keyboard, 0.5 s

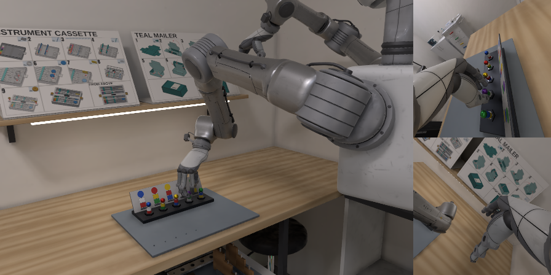R 151 45 1184, 0 100 0, -73 0 69, 104, tips 9 -10 133, 25 112 135, 7 113 135, -11 113 131. L -71 437 1073, 0 100 -1, 50 1 87, 19, tips 16 -33 135, 26 -68 135, 7 -69 135, -11 -43 71. Base. Camera 497, -1 23 97, 100 2 0

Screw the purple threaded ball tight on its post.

R> a1 L> q6 x1
